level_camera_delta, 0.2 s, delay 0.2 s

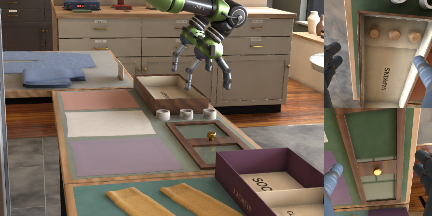R 153 383 1672, 1 100 1, 98 -1 21, 112, tips 0 -65 146, 12 64 147, -12 64 147. L 117 383 1955, 0 100 0, -98 0 -21, 113, tips 0 66 146, 12 -64 147, -12 -64 147. Base. Camera 545, 1 27 96, 100 -2 0

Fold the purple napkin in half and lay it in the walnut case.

R494538422505501486469t500517500i500483500m500483500 L497525409504502493470t500483500i500517500m500517500 B500500500
